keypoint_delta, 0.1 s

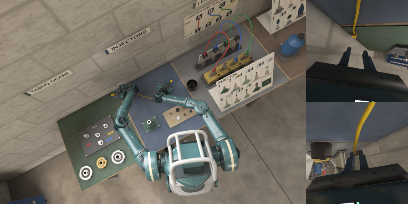R -73 1454 580, 36 57 74, -90 1 43, 14. L -511 1466 511, -86 50 3, -3 0 -100, 36. Base. Camera 1535, -13 95 28, 99 14 0

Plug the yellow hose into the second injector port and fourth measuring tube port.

R500500500488500506512500494 L498506513500500502501500502 B500500500
